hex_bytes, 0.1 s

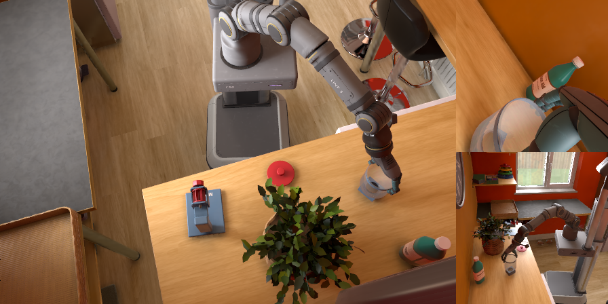R 348 987 344, 0 100 0, 50 0 -87, 79, tips 14 -10 103, 18 83 106, 3 80 105. Camera 1124, -7 91 40, 100 8 0

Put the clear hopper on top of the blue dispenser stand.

80178272381C7EE81F344800800800800800800800800800
